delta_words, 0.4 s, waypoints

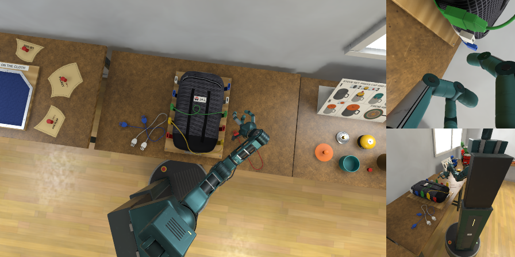R 253 1371 242, -25 56 79, 8 -80 59, 53, tips 0 29 107, 32 19 153, -32 19 153. Base. Camera 1524, -1 99 12, 100 1 0

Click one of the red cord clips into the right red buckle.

R right 13 down 78 near 109 tipnear 10 ccw 23 tipright 16 open 1t500500500i500500500m499500501 B500500500
